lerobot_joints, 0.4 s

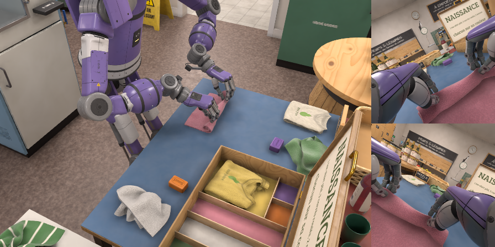R joints 33 41 -64 120 -27 -57 82, 413 -59 848, 38 19 -90, 91 8 40, 5, tips 15 37 125, 21 57 125, 4 57 125, -13 51 122. L joints 54 48 -89 121 -26 -62 100, 413 78 849, 38 -19 -91, -91 9 -40, 6, tips 16 -36 124, 21 -58 125, 4 -58 125, -12 -53 122. Torso joints 487. Base. Camera 765 -1006 1699, -33 67 -66, 89 45 0
{"right_j1.pos": 32.8, "right_j2.pos": 40.8, "right_j3.pos": -64.2, "right_j4.pos": 120.2, "right_j5.pos": -26.9, "right_j6.pos": -57.4, "right_j7.pos": 81.5, "right_grip.pos": 5, "right_thumb_x.pos": 15.1, "right_thumb_y.pos": 37.2, "right_thumb_z.pos": 124.8, "right_index_x.pos": 21.2, "right_index_y.pos": 57.2, "right_index_z.pos": 125.3, "right_middle_x.pos": 3.8, "right_middle_y.pos": 56.5, "right_middle_z.pos": 125.3, "right_ring_x.pos": -12.7, "right_ring_y.pos": 51.3, "right_ring_z.pos": 122.1, "left_j1.pos": 54.1, "left_j2.pos": 48.2, "left_j3.pos": -88.8, "left_j4.pos": 121.1, "left_j5.pos": -26.5, "left_j6.pos": -62.2, "left_j7.pos": 99.8, "left_grip.pos": 7, "left_thumb_x.pos": 15.6, "left_thumb_y.pos": -36.4, "left_thumb_z.pos": 124.1, "left_index_x.pos": 21.1, "left_index_y.pos": -57.5, "left_index_z.pos": 125.3, "left_middle_x.pos": 3.9, "left_middle_y.pos": -58.0, "left_middle_z.pos": 125.4, "left_ring_x.pos": -12.4, "left_ring_y.pos": -52.5, "left_ring_z.pos": 122.0, "t1.pos": 486.5, "forward.pos": 0.0, "left.pos": 0.0, "turn_left.pos": 0.0}

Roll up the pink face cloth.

{"right_j1.pos": 25.4, "right_j2.pos": 39.3, "right_j3.pos": -63.0, "right_j4.pos": 115.9, "right_j5.pos": -49.8, "right_j6.pos": -52.0, "right_j7.pos": 92.5, "right_grip.pos": 2, "right_thumb_x.pos": 15.1, "right_thumb_y.pos": 38.4, "right_thumb_z.pos": 124.5, "right_index_x.pos": 21.1, "right_index_y.pos": 55.8, "right_index_z.pos": 124.7, "right_middle_x.pos": 3.8, "right_middle_y.pos": 56.2, "right_middle_z.pos": 125.2, "right_ring_x.pos": -12.7, "right_ring_y.pos": 51.0, "right_ring_z.pos": 122.0, "left_j1.pos": 47.4, "left_j2.pos": 47.0, "left_j3.pos": -89.6, "left_j4.pos": 116.7, "left_j5.pos": -48.4, "left_j6.pos": -63.1, "left_j7.pos": 109.2, "left_grip.pos": 6, "left_thumb_x.pos": 15.3, "left_thumb_y.pos": -36.7, "left_thumb_z.pos": 124.1, "left_index_x.pos": 20.8, "left_index_y.pos": -56.4, "left_index_z.pos": 124.4, "left_middle_x.pos": 3.9, "left_middle_y.pos": -57.7, "left_middle_z.pos": 125.3, "left_ring_x.pos": -12.4, "left_ring_y.pos": -52.4, "left_ring_z.pos": 122.0, "t1.pos": 486.7, "forward.pos": 0.0, "left.pos": 0.0, "turn_left.pos": 0.0}
